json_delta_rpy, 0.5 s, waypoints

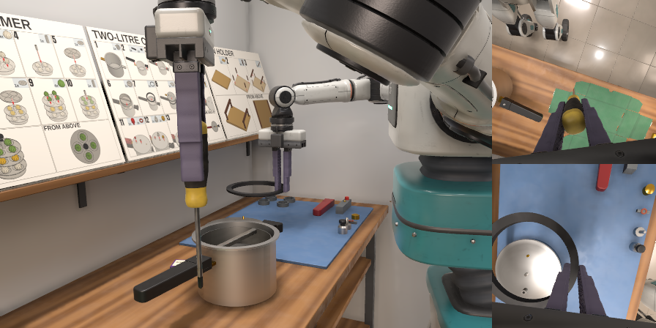R 416 -414 140, 1 -1 -100, -98 21 -1, 15. L 382 330 328, 0 0 -100, -26 97 0, 29. Base. Camera 194 789 412, 26 -95 -16, -97 -26 -3

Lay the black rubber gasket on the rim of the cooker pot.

{"right": {"position": {"x": -24.4, "y": 186.7, "z": 32.6}, "rotation": {"roll": 0.5, "pitch": 0.3, "yaw": 0.1}, "grip": 0.00}, "left": {"position": {"x": 0.1, "y": -0.1, "z": 0.3}, "grip": 0.00}}
